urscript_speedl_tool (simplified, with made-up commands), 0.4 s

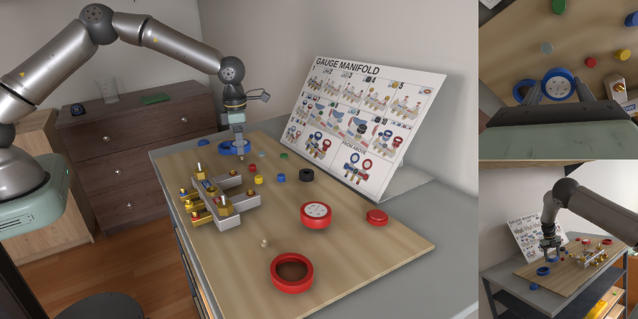R -38 380 815, 0 100 0, 5 0 -100, 63. Camera 439, -5 46 88, 99 11 0

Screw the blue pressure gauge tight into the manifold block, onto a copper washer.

speedl(in_tool([-0.025, 0.100, -0.050, 0.01, -0.01, -1.69]), a=5)
rq_move(132)
